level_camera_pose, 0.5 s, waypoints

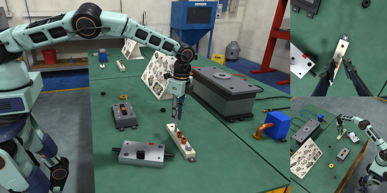R 140 447 726, -2 100 1, 62 0 79, 26. Base. Camera 552, 0 43 90, 100 0 0
R535612432498600501562500579026 B500500500

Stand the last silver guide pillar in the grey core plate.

R535622432500600500562500579026
